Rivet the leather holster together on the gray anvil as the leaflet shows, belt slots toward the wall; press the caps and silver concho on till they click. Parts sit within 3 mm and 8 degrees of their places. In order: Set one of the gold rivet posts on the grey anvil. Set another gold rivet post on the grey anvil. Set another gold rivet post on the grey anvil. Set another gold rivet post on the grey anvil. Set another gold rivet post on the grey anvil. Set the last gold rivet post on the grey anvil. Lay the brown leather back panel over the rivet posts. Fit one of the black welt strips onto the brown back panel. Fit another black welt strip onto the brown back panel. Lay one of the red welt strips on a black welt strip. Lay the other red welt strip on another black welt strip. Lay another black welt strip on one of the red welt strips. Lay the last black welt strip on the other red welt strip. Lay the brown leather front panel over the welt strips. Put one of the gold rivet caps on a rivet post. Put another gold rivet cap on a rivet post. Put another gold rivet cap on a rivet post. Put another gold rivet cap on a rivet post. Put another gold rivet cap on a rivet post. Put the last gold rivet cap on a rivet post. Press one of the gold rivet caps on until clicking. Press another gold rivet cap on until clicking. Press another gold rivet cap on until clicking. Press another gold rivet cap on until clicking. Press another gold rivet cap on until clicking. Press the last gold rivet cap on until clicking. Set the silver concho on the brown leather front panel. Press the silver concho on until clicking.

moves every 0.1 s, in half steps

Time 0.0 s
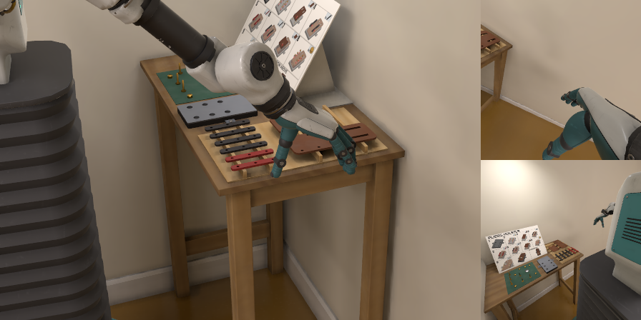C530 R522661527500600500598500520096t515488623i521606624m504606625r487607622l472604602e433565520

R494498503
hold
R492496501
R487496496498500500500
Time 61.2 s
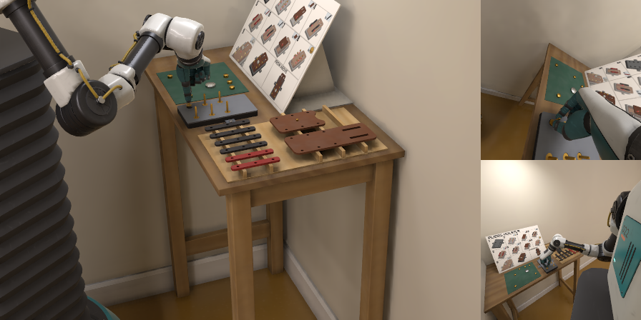C530 R462701688500600500504500600000t516538624i516554626m507544570r490541563l479539557e416665601

R498500502t499503499
R499504504
R499506504
R498506502
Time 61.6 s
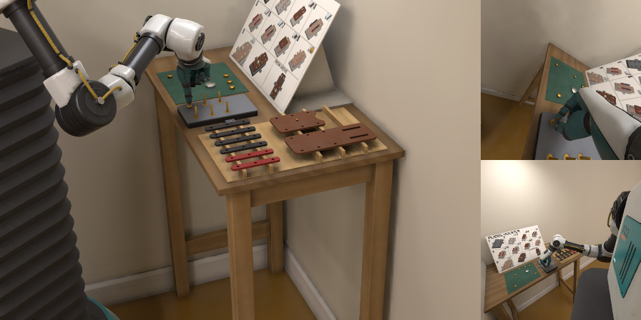C530 R462702689500600500504500600000t515538624i516554626m507544570r490541563l479539557e416665602

hold
hold
hold
R498498502t500502499
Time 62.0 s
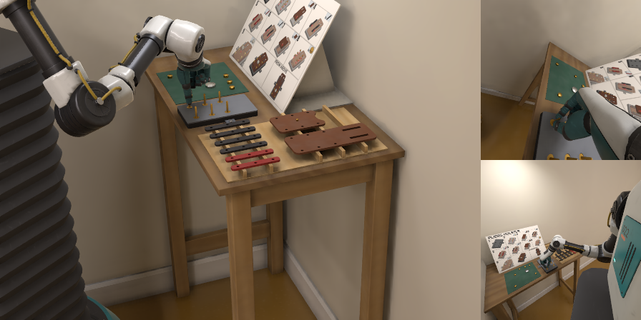C530 R462702689500600500504500600000t515538624i516554626m507544570r490541563l479539557e415666602

Rt500501500i500499500
Rt500499500i500501500
Rt500497500i500503500
Rt500495500i499505500
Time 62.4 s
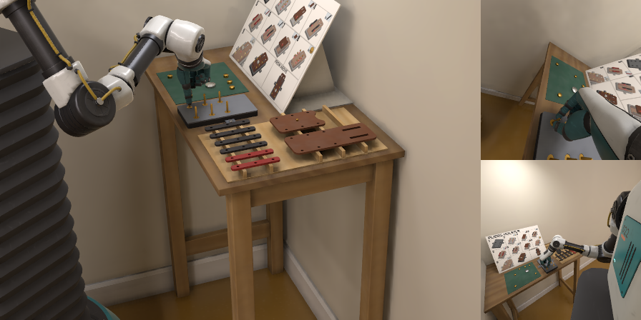C530 R462702689500600500504500600000t515536624i516555626m507544570r490541563l479539557e415666602

Rt500494500i499508499m500500502r500500502l500500501
R498490500t500497500i499505499l500500502
R498478500m500500502r500500502
R498460500t500501500m500500502r500500502l501500502
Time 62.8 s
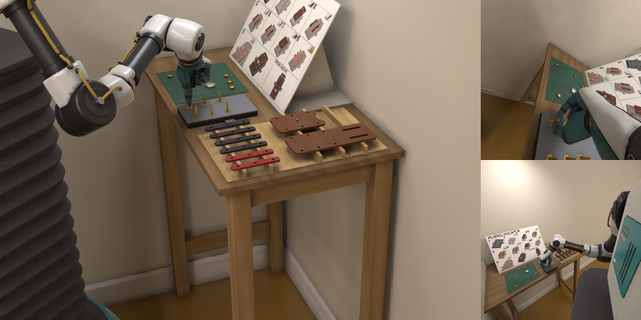C530 R462701689500600500504500600007t515531624i515562625m507544573r490541565l478539558e416665602

R498450502
R498452502
R498464502
R498478500
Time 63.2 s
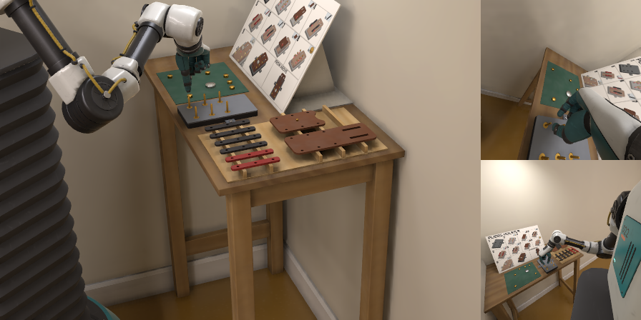C530 R462693689500600501504499600006t515532624i515562625m507544574r490541566l479539560e420662600

hold
hold
hold
B499499500
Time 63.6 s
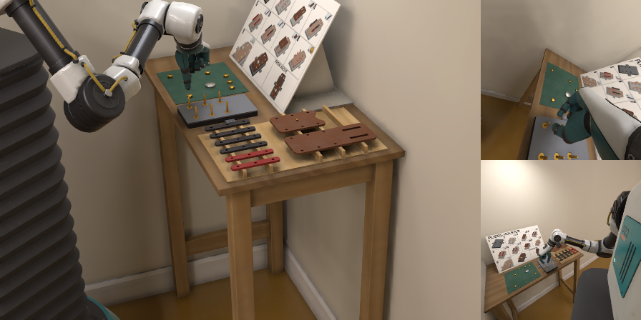C530 R462692689500600500504500600006t515532624i515562625m507544574r490541566l479539560e421661599

B498496501
B496492502
B493488503
B490484504
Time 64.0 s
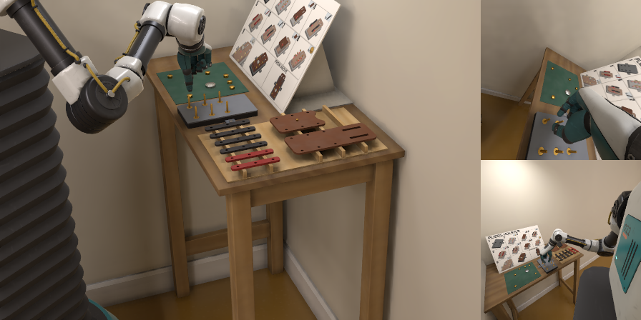C530 R464692686500600500503500600006t515532624i515562625m507544574r490541566l479539560e423661596

B488480506
B486477506
B484473507
B483471508
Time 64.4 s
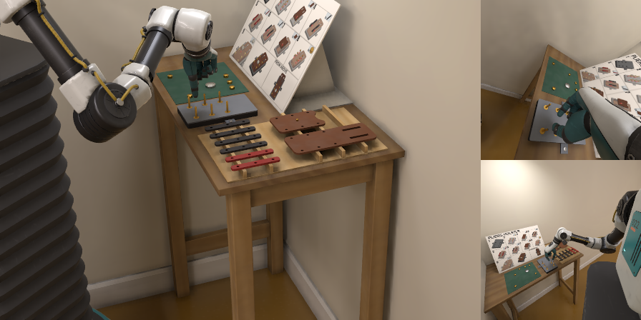C530 R467692676500600500501500600006t515532624i515562625m507544574r490541566l479539560e428661587

B482469508
B480466508
B479464509
B479463510
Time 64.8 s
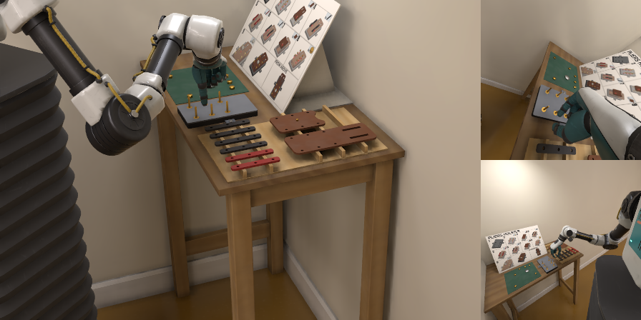C530 R473692664500600500498500600006t515532624i515562625m507544574r490541566l479539560e436661574

B478462510
B478462510
B478462510
B479464509
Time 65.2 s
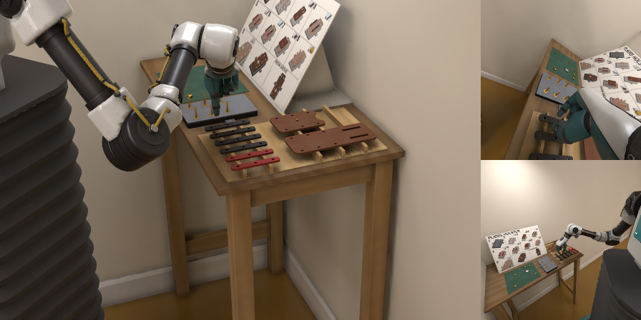C530 R481692650500600500495499600006t515532624i515562625m507544574r490541566l479539560e446661559

B479465509
B480466509
B481468508
B482470508
